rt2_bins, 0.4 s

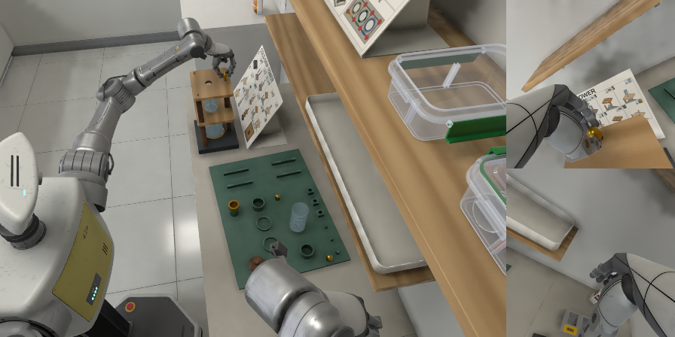R 657 -170 529, 0 0 -100, 100 0 0, 104, tips 9 -10 133, 25 112 135, 7 113 135, -11 113 131. L 412 823 349, 2 3 -100, -89 -46 -3, 14, tips 16 -35 134, 26 -65 135, 6 -64 135, -11 -46 60. Base. Camera 510 -342 1200, 1 62 -78, 100 -1 0

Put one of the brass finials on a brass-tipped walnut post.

0 128 128 128 128 128 128 0 128 128 128 128 128 128 128 128 128 128 128 128 128 129 118 127 128 126 254 128 128 128 128 128 128 128 128 128 128 128 128 128 128 128
